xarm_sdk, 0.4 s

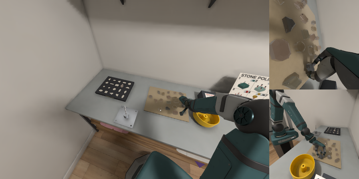R 583 179 785, 39 -29 -87, 60 80 0, 11, tips 15 29 124, 15 65 125, 7 44 73. Base. Head 41 48. Camera 0 225 1430, 51 44 -74, 65 -76 0
arm.set_servo_cartesian([583.1, 179.2, 785.4, 180.0, 29.3, 143.1])
arm.set_gripper_position(94)
arm.move_thumb(15.4, 28.6, 124.0)
arm.move_index(15.5, 64.7, 125.4)
arm.move_middle(6.6, 43.7, 72.7)
base.move(0.0, 0.0, 0.0)
head.move(40.9, 47.9)

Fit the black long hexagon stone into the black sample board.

arm.set_servo_cartesian([583.2, 179.4, 799.5, 179.9, 29.2, 143.1])
arm.set_gripper_position(95)
arm.move_thumb(15.5, 28.3, 124.0)
arm.move_index(15.3, 64.9, 125.4)
arm.move_middle(6.6, 43.7, 74.4)
head.move(40.9, 48.0)
